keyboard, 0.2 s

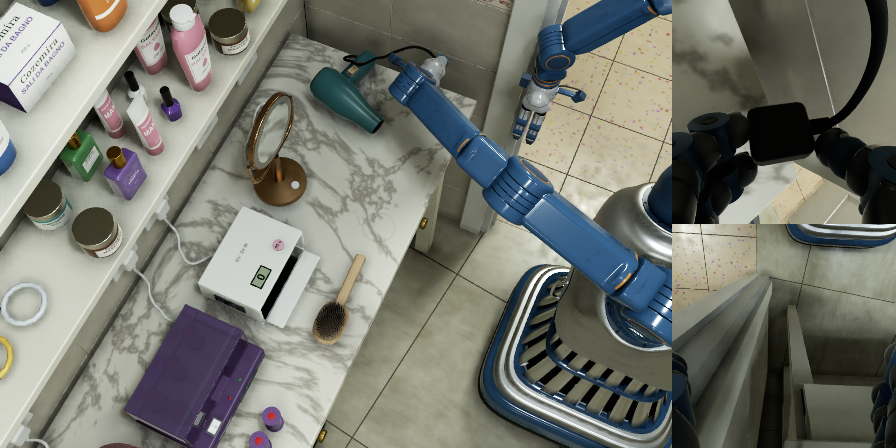R 392 1542 1003, 0 100 0, -43 0 -90, 115, tips 0 -72 116, 15 70 117, -15 70 117. L 156 1493 1052, 24 77 60, 57 -61 55, 37, tips 0 31 116, 15 -29 118, -15 -29 118. Camera 1577, -3 90 43, 100 3 0

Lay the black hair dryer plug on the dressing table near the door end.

L> d8 f17 w3 i1 e2 l2 x15
